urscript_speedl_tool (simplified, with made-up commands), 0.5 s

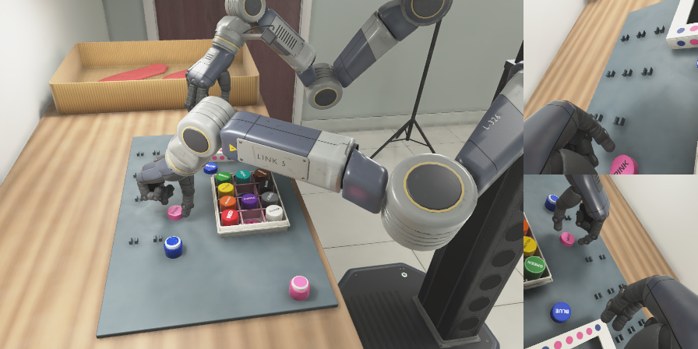R -99 398 797, 0 100 0, -71 0 -71, 39, tips 15 20 124, 24 74 125, 6 74 125, -10 41 66, -21 39 60. L -151 478 579, 1 100 0, 81 -1 -58, 24, tips 15 -20 125, 15 -74 125, 6 -43 74, -10 -40 66, -22 -40 59. Base. Camera 513, 1 57 82, 100 -3 0

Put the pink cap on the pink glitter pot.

right: speedl(in_tool([0.000, 0.000, 0.000, 0.00, 0.00, 0.00]), a=5)
right: rq_move(152)
right: set_thumb([0.000, 0.000, 0.000])
right: set_index([0.000, 0.000, 0.000])
right: set_middle([0.000, 0.000, 0.000])
right: set_ring([0.000, 0.000, 0.000])
right: set_little([0.000, 0.000, 0.000])
left: speedl(in_tool([0.000, -0.001, 0.019, 0.00, 0.00, 0.00]), a=5)
left: rq_move(220)
left: set_thumb([0.000, -0.016, 0.000])
left: set_index([0.000, 0.012, 0.000])
left: set_middle([0.000, 0.000, 0.000])
left: set_ring([0.000, 0.000, 0.000])
left: set_little([0.000, 0.000, 0.000])
set_base([0.000, 0.000, 0.000])
